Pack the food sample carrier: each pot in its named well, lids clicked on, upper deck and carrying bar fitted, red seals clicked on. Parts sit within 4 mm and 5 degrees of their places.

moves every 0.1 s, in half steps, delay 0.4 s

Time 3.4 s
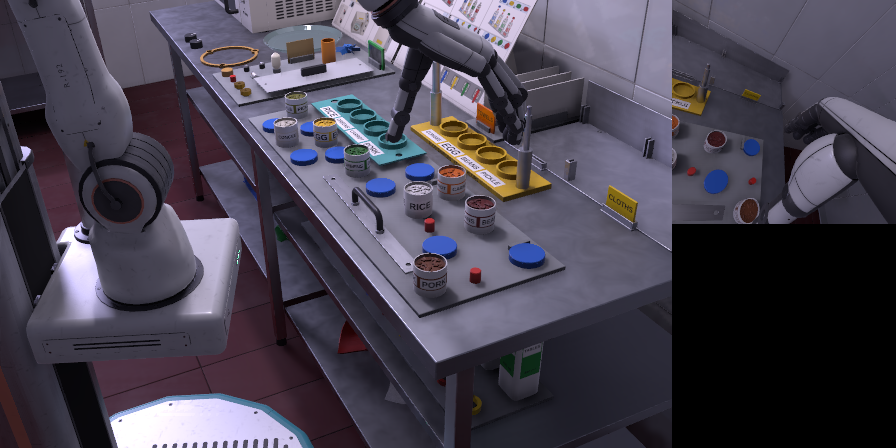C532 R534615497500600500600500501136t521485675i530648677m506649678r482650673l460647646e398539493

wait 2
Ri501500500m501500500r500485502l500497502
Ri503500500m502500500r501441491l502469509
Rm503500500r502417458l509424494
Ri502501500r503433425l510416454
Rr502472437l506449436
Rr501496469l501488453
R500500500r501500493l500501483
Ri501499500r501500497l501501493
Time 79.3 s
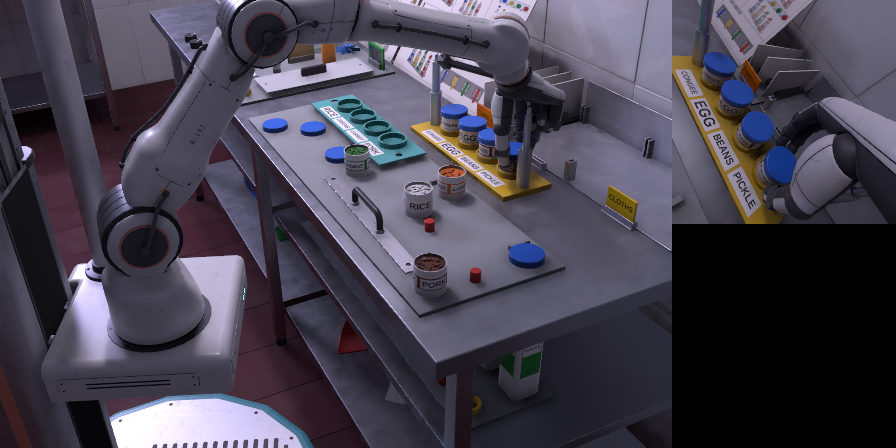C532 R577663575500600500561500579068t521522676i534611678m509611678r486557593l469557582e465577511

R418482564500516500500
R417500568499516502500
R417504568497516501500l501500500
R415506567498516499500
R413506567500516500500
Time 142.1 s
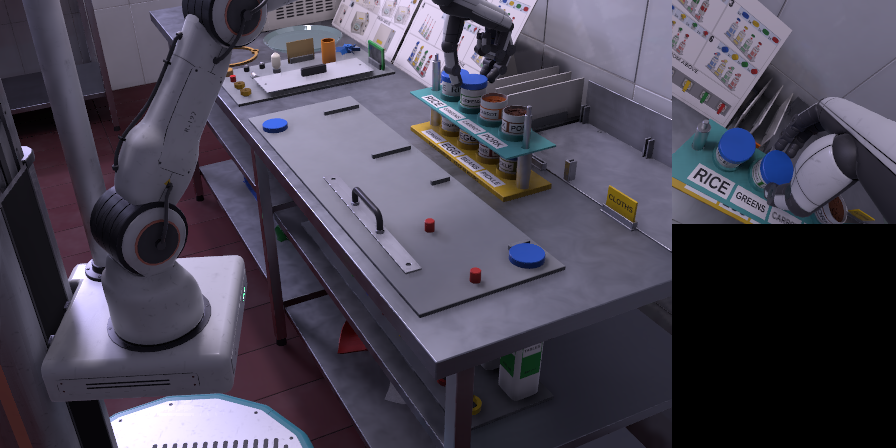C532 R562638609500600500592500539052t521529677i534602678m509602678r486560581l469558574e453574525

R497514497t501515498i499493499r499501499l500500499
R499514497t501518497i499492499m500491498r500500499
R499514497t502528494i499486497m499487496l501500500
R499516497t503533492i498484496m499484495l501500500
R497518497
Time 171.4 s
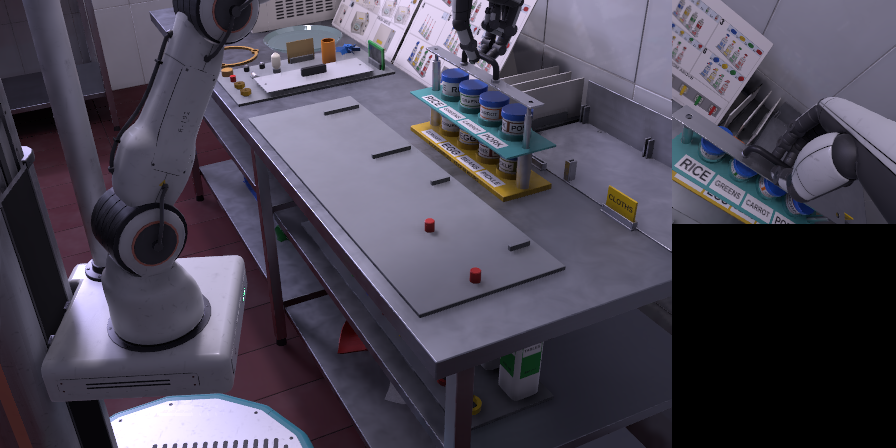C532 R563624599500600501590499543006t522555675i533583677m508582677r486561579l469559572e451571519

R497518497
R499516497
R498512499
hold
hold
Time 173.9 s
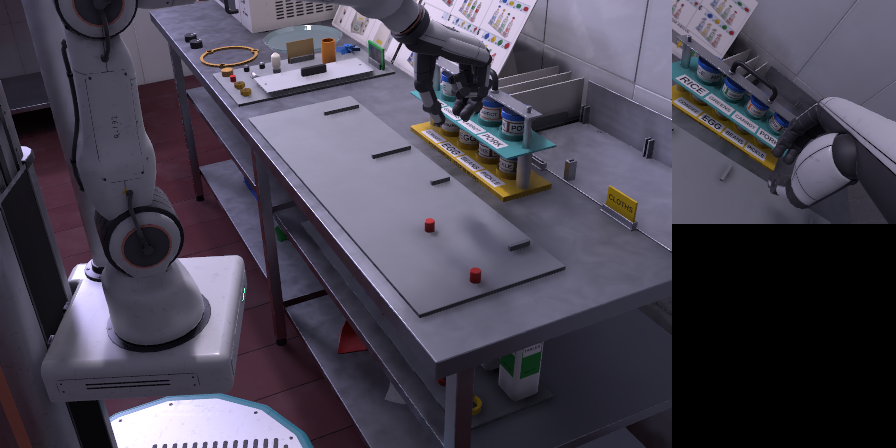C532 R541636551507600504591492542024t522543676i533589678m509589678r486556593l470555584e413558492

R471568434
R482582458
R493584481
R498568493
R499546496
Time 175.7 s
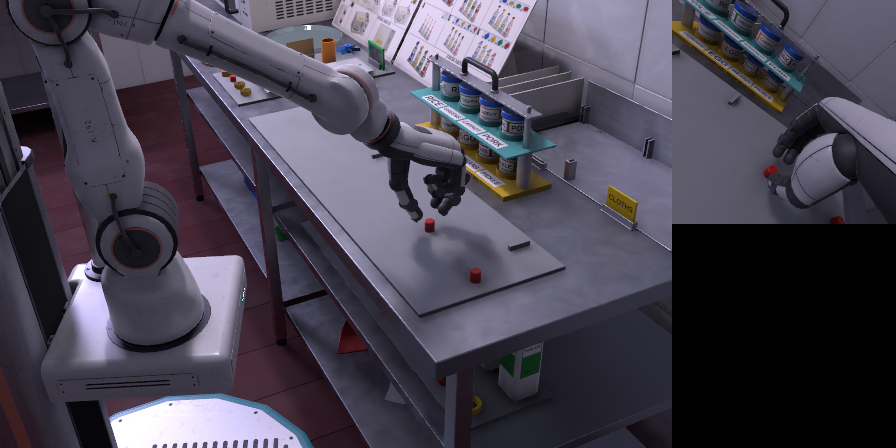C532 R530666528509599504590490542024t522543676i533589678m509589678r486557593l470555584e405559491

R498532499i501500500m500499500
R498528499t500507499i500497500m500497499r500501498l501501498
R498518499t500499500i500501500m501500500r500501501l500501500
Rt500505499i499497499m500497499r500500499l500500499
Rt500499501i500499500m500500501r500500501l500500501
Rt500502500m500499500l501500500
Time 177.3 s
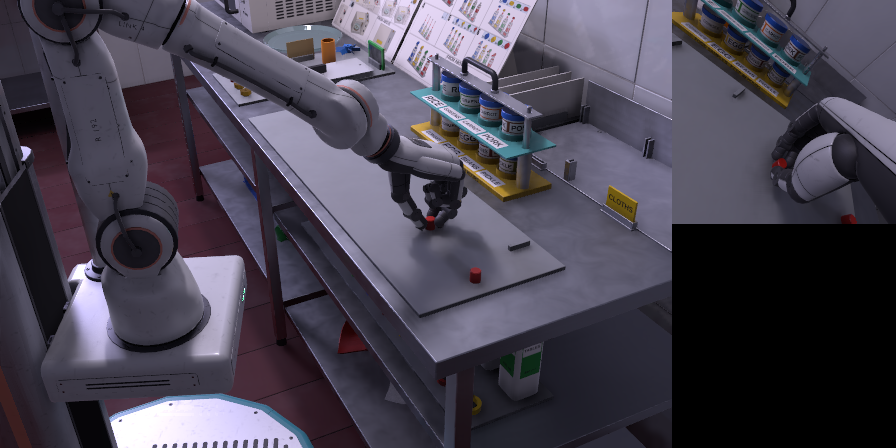C532 R530671528509599504590490542007t522554675i533583677m508583676r486557586l470557578e408559492

R499460596
R497462600
R497464600t500512497i499493498r500502499
R499464601
R499464601
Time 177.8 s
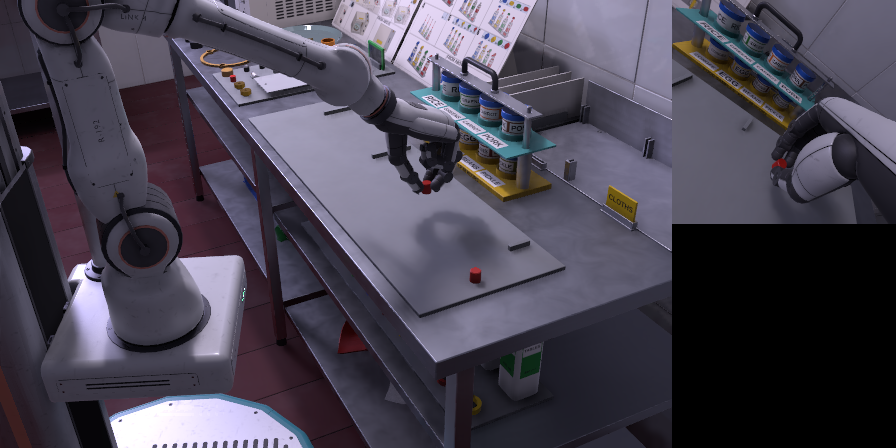C532 R530660549509599504591490541007t522554675i533582677m509583677r486559580l469559573e408559490

R497464600t500513496m500493498r500501499
R498464598503502499500
R499464601
R499464601
R500464599
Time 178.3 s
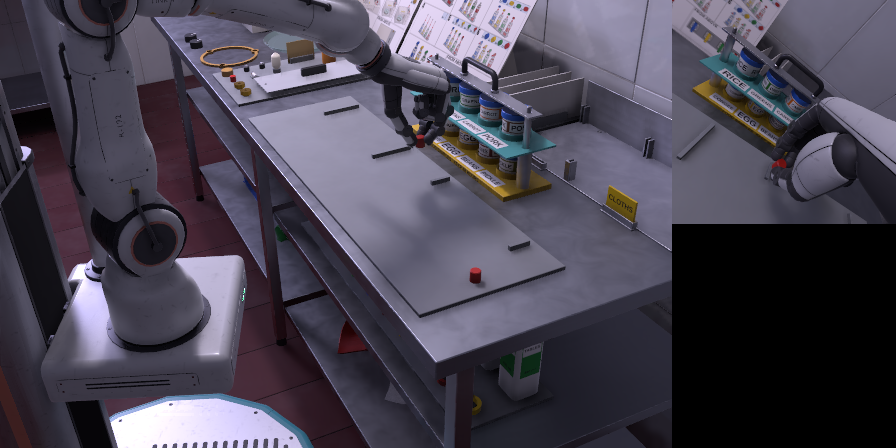C532 R530650577509599504591490541007t522554676i533582677m509583677r486560579l469559572e418558495

R498462598
R498462598502500501500
R502462599
R507464597
R520460595503500499500
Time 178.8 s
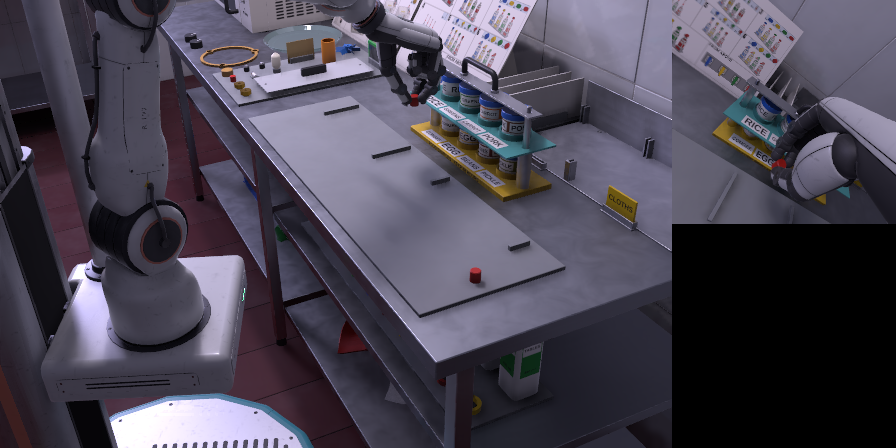C532 R530641604510599504591490540007t522554676i533582677m509583678r486561579l469559572e428561508

R536460583
R553466563
R564474544503500499500
R555490524
R534506511
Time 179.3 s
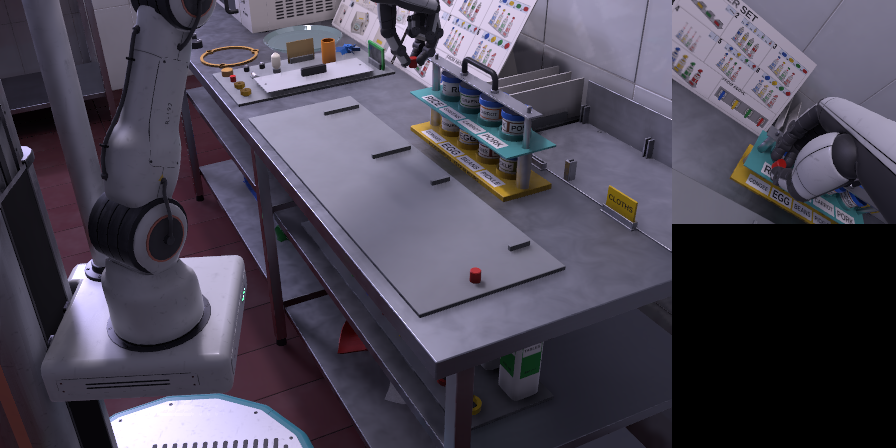C532 R535631630509600503592490539007t522554676i533582677m509583678r486561579l469559572e439569527

R514508502
hold
hold
R499498497
hold
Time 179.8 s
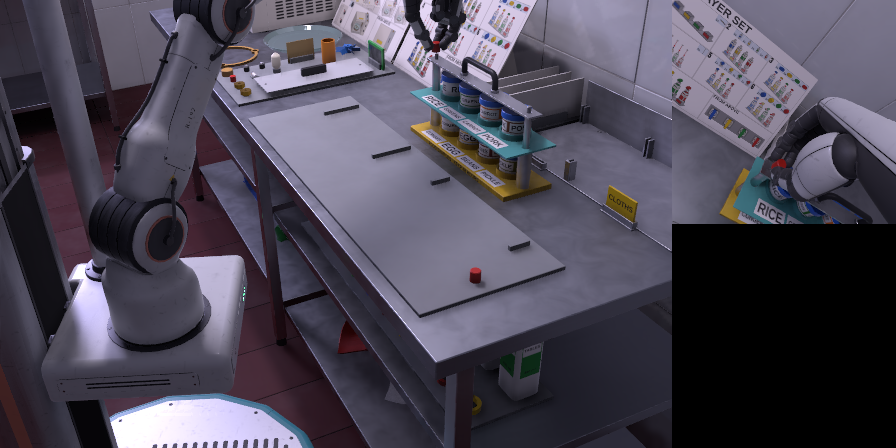C532 R546630638509600504592490539007t522554676i533582677m509583678r486561579l469559572e448577536

hold
hold
R497498495
hold
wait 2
R498500499
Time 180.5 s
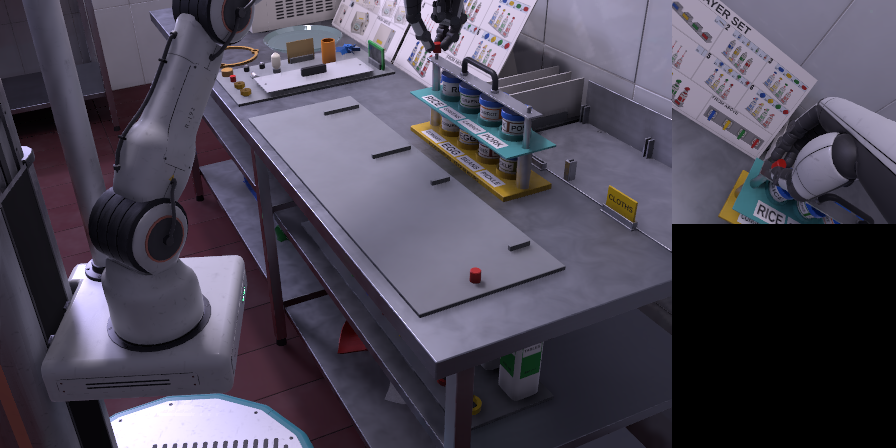C532 R546630638510599504592489539007t522554676i533582677m509583678r486561579l469559572e448577535

R498506499
R498510499
R498508499
R496504499
R497500497
hold
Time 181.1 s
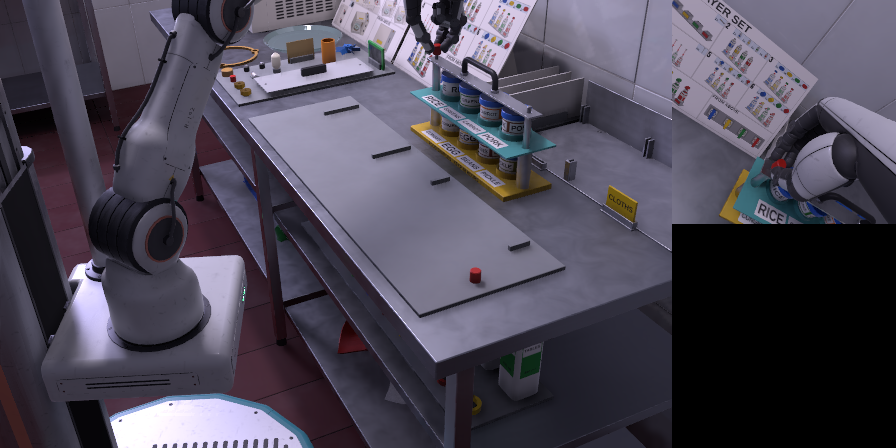C532 R546631637510599504592489539007t522554676i533582677m509583678r486561579l469559572e447576535

hold
hold
Rt501516494i498491497m500490495r499500500
R499500497t502527489i497485495m499485493r499500501l500500501
Rt503531487i497484494m499484492
R499502497t503532486i497483493m499483492r500501500
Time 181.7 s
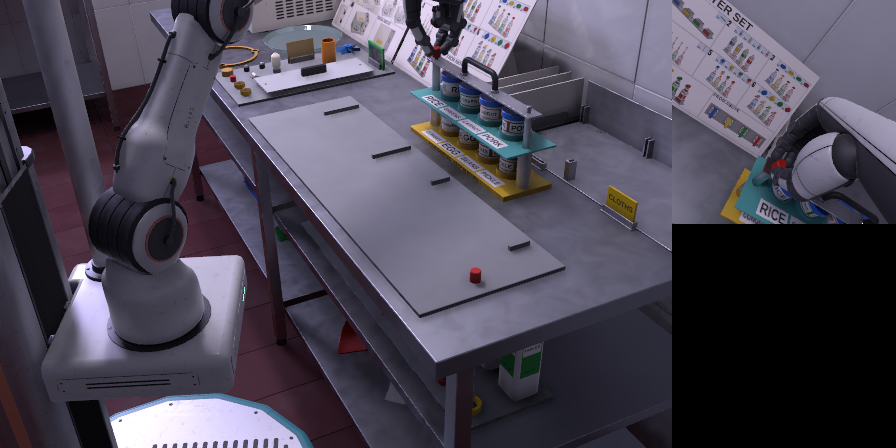C532 R546632638510599504592489539007t522554676i533582677m509583678r486561579l469559572e447576535

R499502497l501500500
R498504499
R498506499
R499512497
R499518497
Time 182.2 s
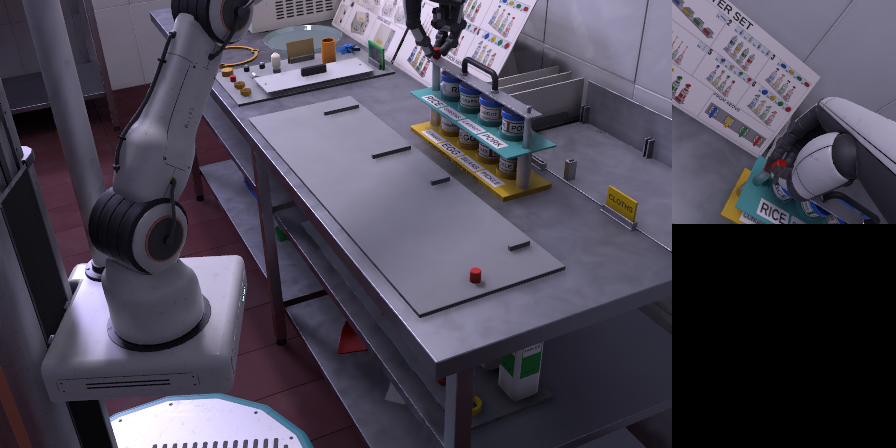C532 R546633637510599504592489539005t522555675i534581677m509582677r486561580l468559573e447576535

R499524497
R499528497
R499532497
hold
hold
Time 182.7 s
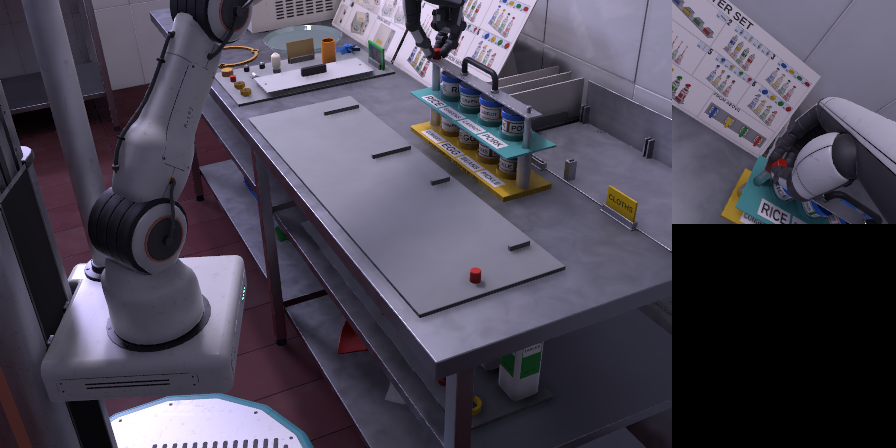C532 R546634638511599505591488539005t522555675i534581677m509582677r486561580l469559573e447576535

R501524498t502524491i497488496m499488495
R501518498t501508498i499496499m500496499
R499512497t500499500i500501500m500501500
R499508497t500499500i500501500
R499502497t500499500i500502500m500502500
R499490497t500501500i500499500m501500500
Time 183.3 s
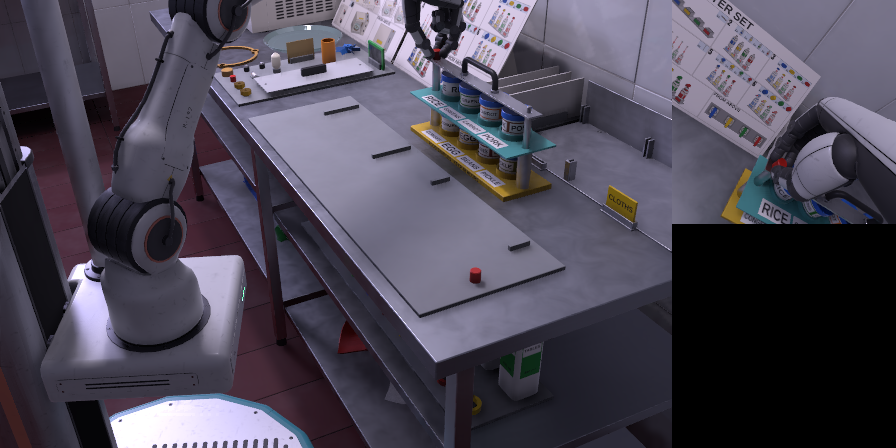C532 R546634638511599505591488539005t522555675i534581677m508582677r486561580l469559573e447576535

R497468495t500498500i500502500m500503500
R497448489t500492500i500506500m500506500r500500504l500500503
R497432470t500490500i499508499m500506500r500500506l501497507
R498432447t500494501i499504500m500503501r500498506l500498504
R498454420m500500501r500499504l501498506
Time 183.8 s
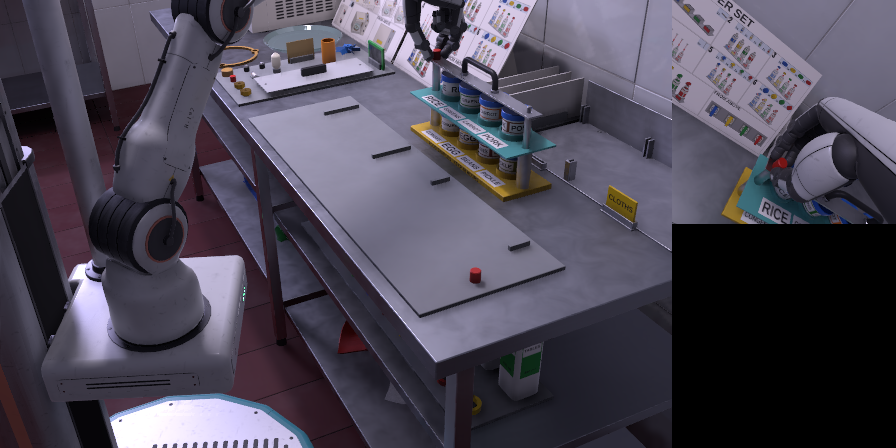C532 R546633637510599504592489539010t522552676i534584678m509585677r486561580l469559573e447576535

R498486403r500496506l501499505
R497512398m500499500r500497505l501498504
R496526400r500498504l501500502
R496532402r500500503l501500502
R496532400
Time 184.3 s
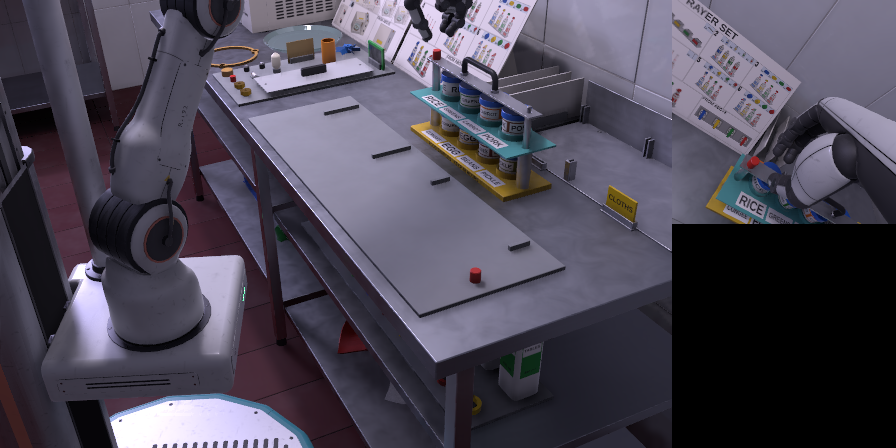C532 R546619624510599505592489539025t522543677i533590678m509590678r486559588l469556580e442568523

R498532401
R498532401
R497534398
R496532400
R498534401
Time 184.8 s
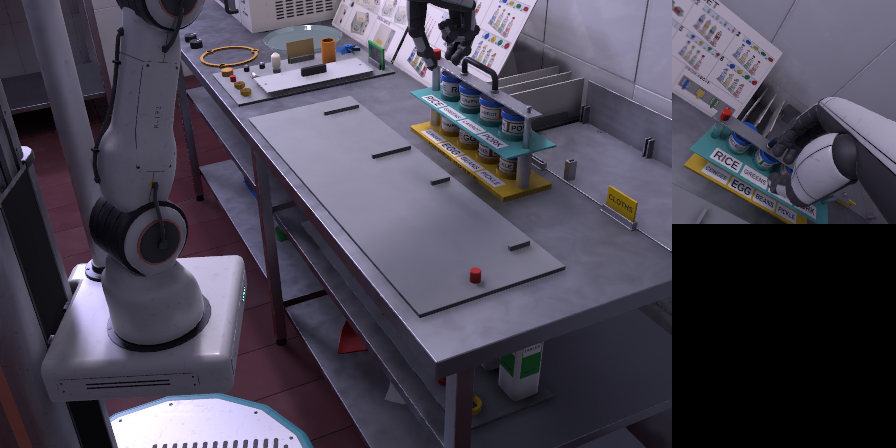C532 R545627597510599505591489539024t522544677i533590678m509590678r486557594l470556585e431561507

R498532403
R498534401
R497534398
R497534398
R498532403
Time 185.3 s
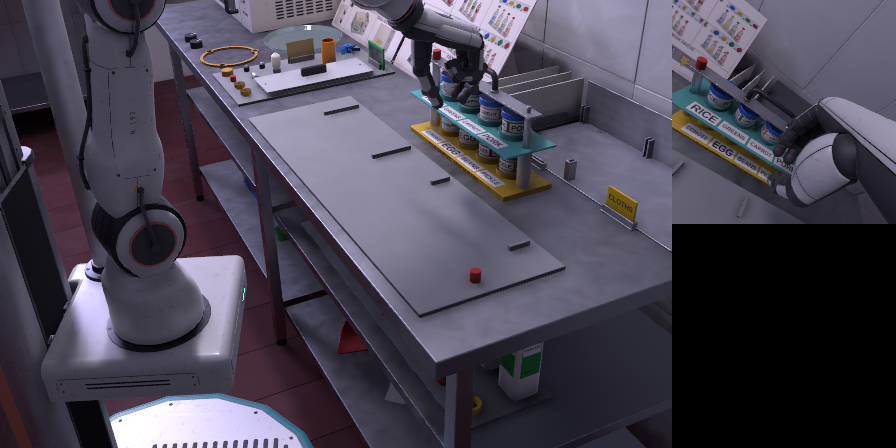C532 R545637571510599505591489539024t522544677i533590678m509590678r486557594l470556585e421559497

R498532403
R498534401
R498534401
R498534401
R498534401
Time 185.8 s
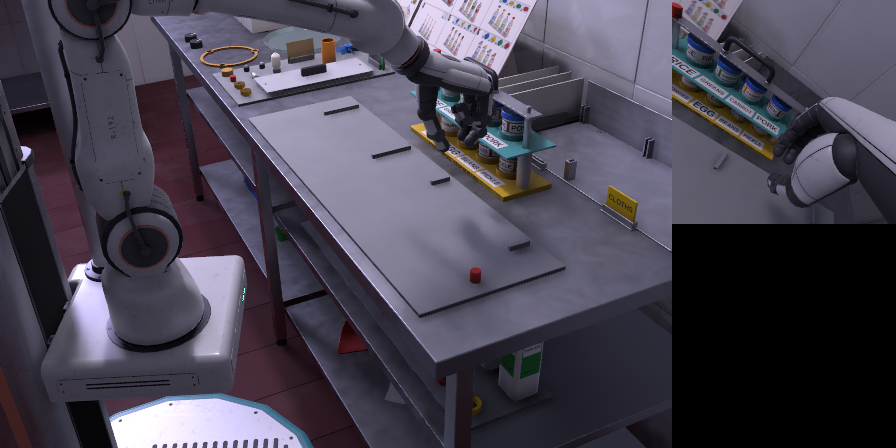C532 R544646544510599505591489539024t522544677i533590678m509590678r486557594l470556585e414558493

R498534401
R498534403
R498534403
R498534407
R498530413
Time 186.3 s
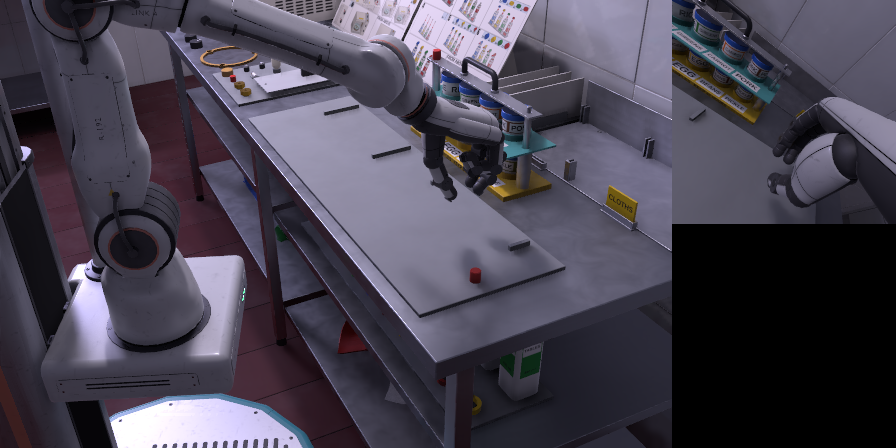C532 R544654520510599505592489539024t522544677i533590678m509590678r486557594l470556585e412558493

R499522432
R500514456
R500508479
R500502494
R498498499498500499500
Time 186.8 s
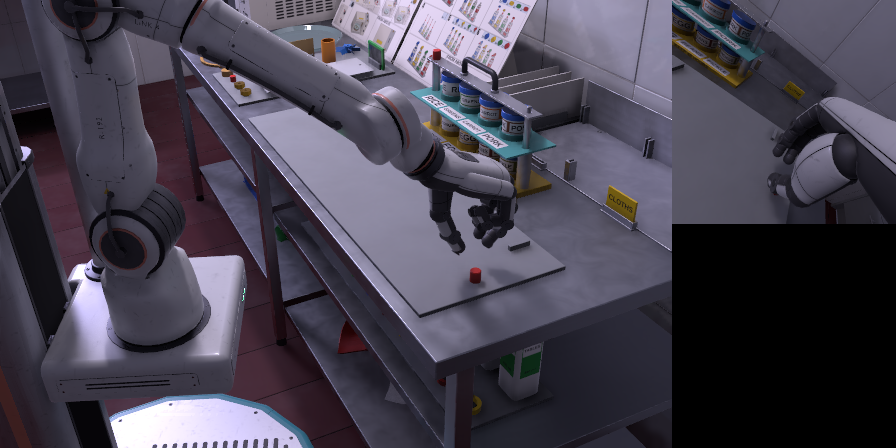C532 R543663494510599505592489539024t522544677i533590678m509590678r486557594l470556585e417558492

R498498499
hold
hold
hold
R499500502
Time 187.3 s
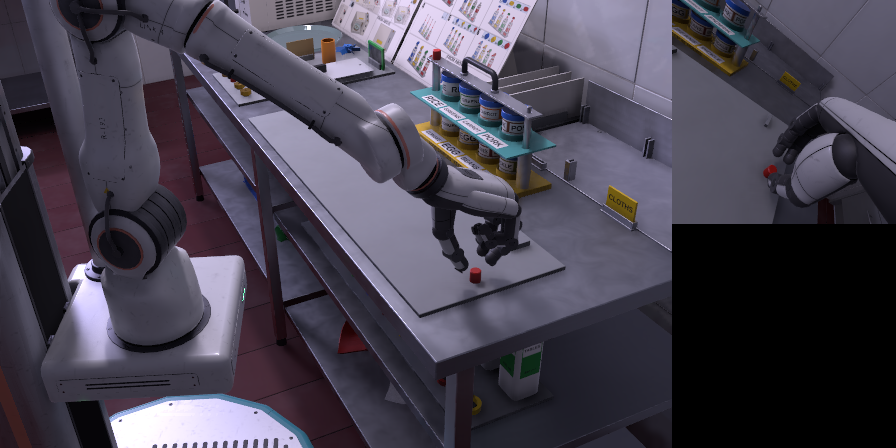C532 R543665488510599505592489539024t522544677i533590678m509590678r486557594l470556585e419558492

hold
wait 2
R498512499
R498526499t500503500i500498500m500497500
R498534499i501500500m500498499
R499528497t500508498i500497499m500496498r500501498l500500498
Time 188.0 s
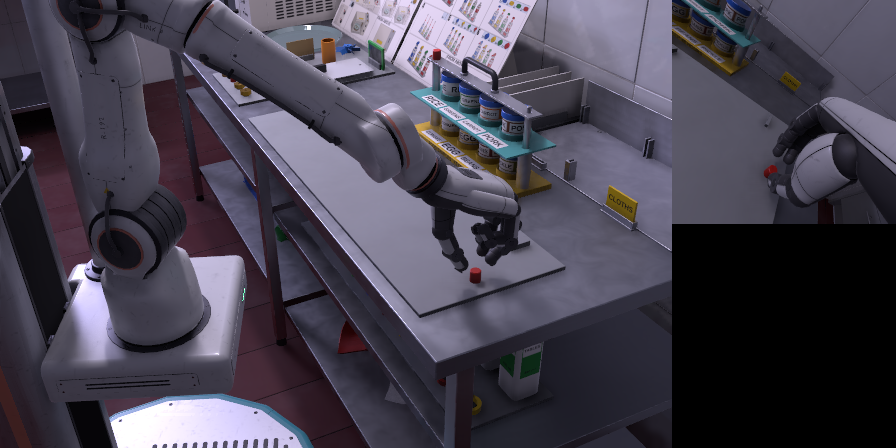C532 R543666489510599504592489539024t522544677i533590678m509590678r486557594l470556585e419558492

R498516499t499500500i500501500m500499500r500501500l500499500
Rt500505499i499498500m500498500r500500499l500500499
Rt501509497i499496499m500495498r500500496l501501497
Rt501511497i499494499
Rt501511497i500494499m500494498r500500496l501501496
